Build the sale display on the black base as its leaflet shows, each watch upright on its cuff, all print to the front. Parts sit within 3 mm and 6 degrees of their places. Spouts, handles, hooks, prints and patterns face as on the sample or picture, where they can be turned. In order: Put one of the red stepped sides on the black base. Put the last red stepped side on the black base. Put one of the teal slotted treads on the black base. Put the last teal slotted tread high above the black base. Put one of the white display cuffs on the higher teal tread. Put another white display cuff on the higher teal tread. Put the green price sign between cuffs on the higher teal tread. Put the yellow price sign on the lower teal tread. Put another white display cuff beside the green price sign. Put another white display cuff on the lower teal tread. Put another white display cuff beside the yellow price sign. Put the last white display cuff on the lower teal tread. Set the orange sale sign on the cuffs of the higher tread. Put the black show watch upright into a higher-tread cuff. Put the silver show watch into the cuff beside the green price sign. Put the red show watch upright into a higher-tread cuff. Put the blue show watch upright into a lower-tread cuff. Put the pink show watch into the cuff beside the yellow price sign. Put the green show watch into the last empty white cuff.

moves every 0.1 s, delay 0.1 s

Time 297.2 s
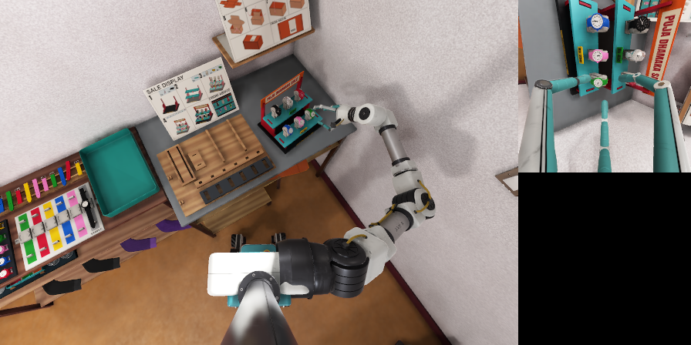C569 R576742419456573553498440580065t500461700i534520699m466519700e627691292

R515478479
R516478479
R512482483
R508487488
R503493493
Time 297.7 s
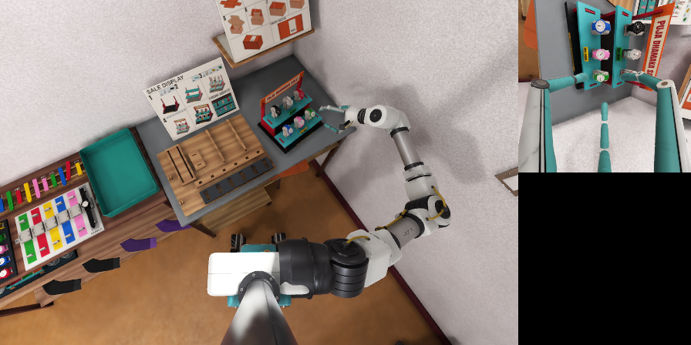C569 R582734411456572553498440580074t500456700i538522699m462522700e633686285

hold
hold
hold
hold
hold
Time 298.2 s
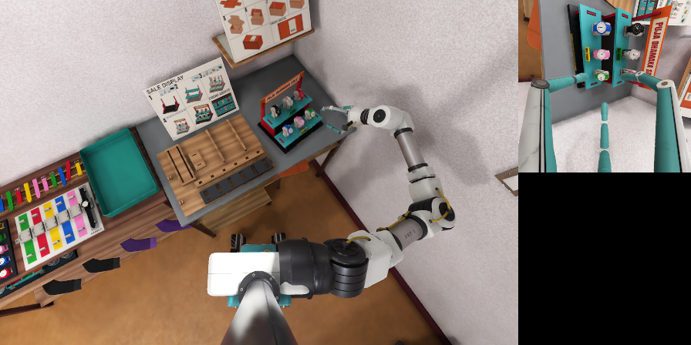C569 R583733410456572553498440580074t500456700i538522699m462522700e634685284

hold
hold
hold
hold
hold
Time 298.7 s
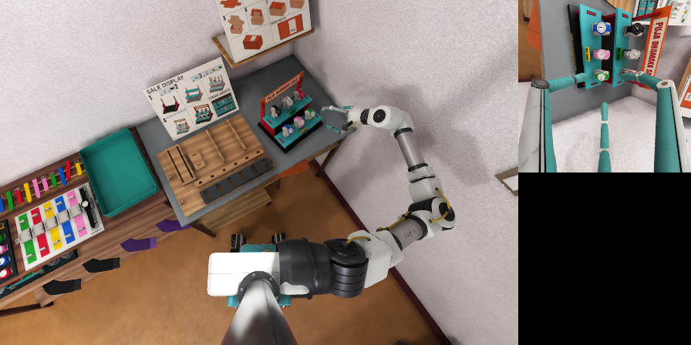C569 R583733410456572553498440580074t500456700i538522699m462522700e634685284

done
